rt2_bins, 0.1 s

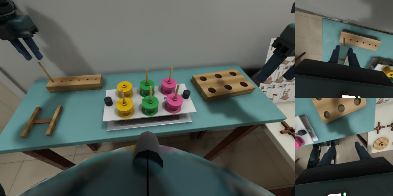R 367 -333 197, 0 0 -100, 12 -99 0, 68. L 516 406 160, 0 0 -100, 11 -99 0, 26. Base. Head 0 50. Camera 106 0 418, 64 0 -77, 0 -100 0

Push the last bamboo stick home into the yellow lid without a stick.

0 128 128 128 128 128 128 98 128 128 123 128 128 128 194 128 128 128 128 128
